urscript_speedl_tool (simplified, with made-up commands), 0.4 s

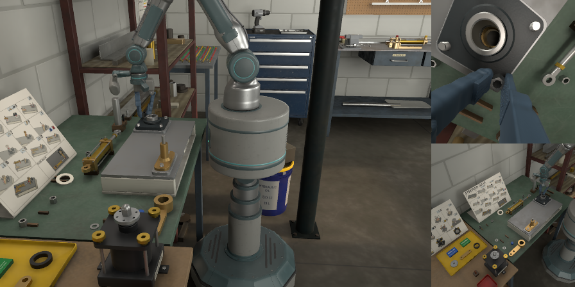R -311 510 1435, 0 100 -1, -98 0 -22, 18. Base. Camera 1441, 0 41 91, 100 0 0

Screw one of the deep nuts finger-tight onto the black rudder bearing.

speedl(in_tool([-0.016, -0.009, 0.001, 0.00, 0.00, 2.17]), a=5)
rq_move(255)
set_base([0.000, 0.000, 0.000])
